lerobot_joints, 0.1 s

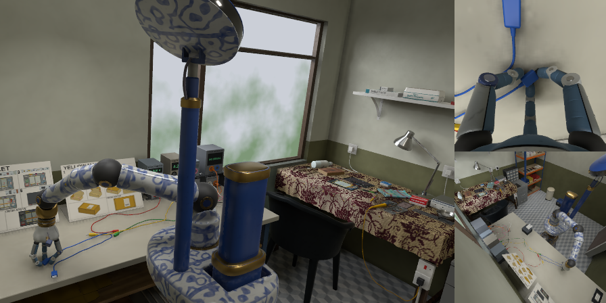R joints -72 69 -40 71 -128 -56 147, 419 462 16, -3 8 -100, 58 81 4, 27, tips 0 -21 146, 19 11 146, -19 11 146. Torso joints 529. Base. Camera -876 666 818, 75 -61 -26, -61 -79 9
{"j1.pos": -72.0, "j2.pos": 68.6, "j3.pos": -40.0, "j4.pos": 71.2, "j5.pos": -128.0, "j6.pos": -56.1, "j7.pos": 147.0, "grip.pos": 19, "thumb_x.pos": 0.0, "thumb_y.pos": -21.1, "thumb_z.pos": 146.4, "index_x.pos": 19.2, "index_y.pos": 11.3, "index_z.pos": 146.5, "middle_x.pos": -19.0, "middle_y.pos": 11.0, "middle_z.pos": 146.4, "t1.pos": 528.8, "forward.pos": 0.0, "left.pos": 0.0, "turn_left.pos": 0.0}

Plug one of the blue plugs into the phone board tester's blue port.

{"j1.pos": -71.9, "j2.pos": 68.9, "j3.pos": -39.8, "j4.pos": 71.1, "j5.pos": -127.9, "j6.pos": -55.9, "j7.pos": 146.9, "grip.pos": 14, "thumb_x.pos": 0.0, "thumb_y.pos": -17.7, "thumb_z.pos": 144.9, "index_x.pos": 13.8, "index_y.pos": 8.3, "index_z.pos": 144.5, "middle_x.pos": -13.6, "middle_y.pos": 8.1, "middle_z.pos": 144.4, "t1.pos": 528.6, "forward.pos": 0.1, "left.pos": 0.0, "turn_left.pos": 0.0}
